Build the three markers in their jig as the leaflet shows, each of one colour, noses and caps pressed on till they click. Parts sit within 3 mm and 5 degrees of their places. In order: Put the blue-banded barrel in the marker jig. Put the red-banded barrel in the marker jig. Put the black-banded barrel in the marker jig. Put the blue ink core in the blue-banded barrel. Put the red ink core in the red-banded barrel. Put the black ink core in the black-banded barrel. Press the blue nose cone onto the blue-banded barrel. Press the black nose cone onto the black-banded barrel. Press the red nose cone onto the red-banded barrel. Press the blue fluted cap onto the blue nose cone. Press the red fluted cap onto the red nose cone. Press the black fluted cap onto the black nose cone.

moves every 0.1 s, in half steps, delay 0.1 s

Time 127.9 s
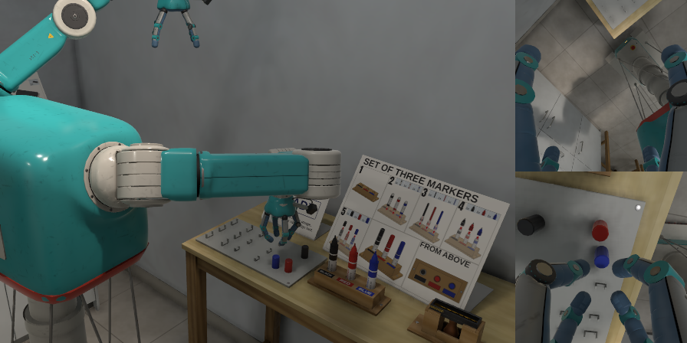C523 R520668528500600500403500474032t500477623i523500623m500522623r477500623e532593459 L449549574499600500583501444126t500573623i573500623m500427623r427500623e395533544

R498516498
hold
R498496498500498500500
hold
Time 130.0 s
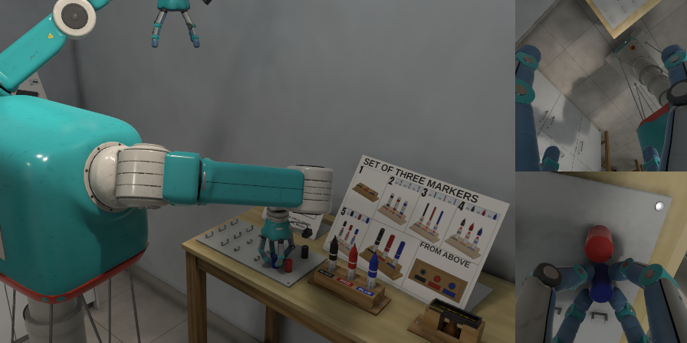C523 R519684528500600500403500474020t500483623i518500623m500516623r482500623e530602462 L449549574499600500583501444126t500573623i573500623m500427623r427500623e395533544

Rt500499500i497500500m500500499r505500500
Rt500501499i499500499m500498499r501500499
Rt500509495i487500493m500486492r512500493
Rt500518490i476500485m500475485r523500485
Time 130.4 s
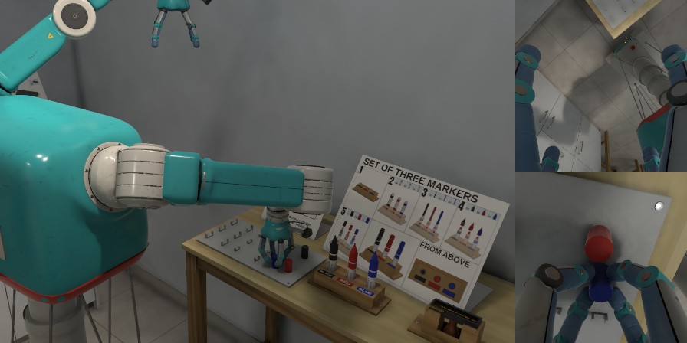C523 R519684528500600500403500474019t500483623i516500624m500515623r485500623e530602462 L449549574499600500583501444126t500573623i573500623m500427623r427500623e395533544

R498494500t500523486i469500478m500469478r529500479
R498480500i470500479r528500481
R500464498t500521487m500471479
R502446498e509466494
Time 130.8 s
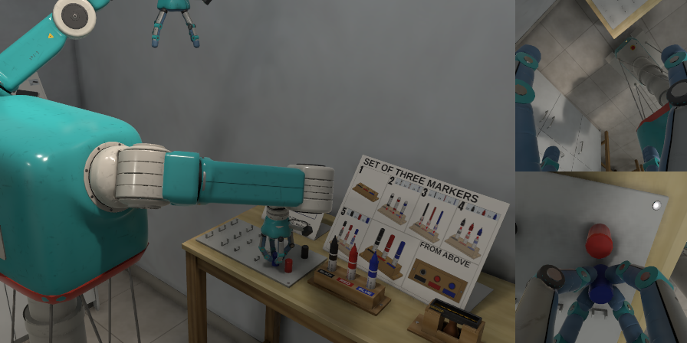C523 R519681528500600500403500474014t500486622i514500622m500513622r487500622e530602462 L449549574499600500583501444126t500573623i573500623m500427623r427500623e395533544

R505428497
R514412490
R527404485500502500500
R543410476500504500500
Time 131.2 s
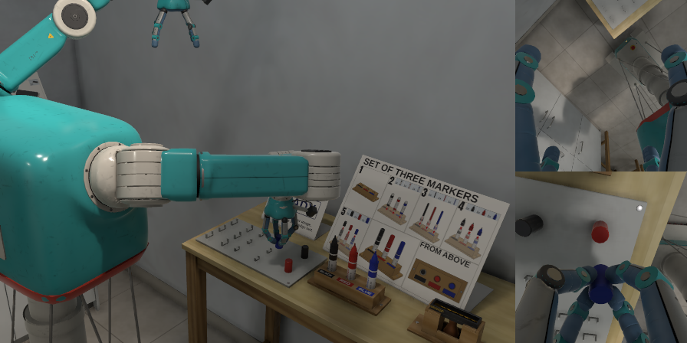C523 R522665527501600500403501474014t500486622i514500622m500513622r487500622e532593459 L449549574499600500583501444126t500573623i573500623m500427623r427500623e395533544

R555420466500506502500
R569434460500508502500
R578446456500510500500
R582460452500510500500e504474458
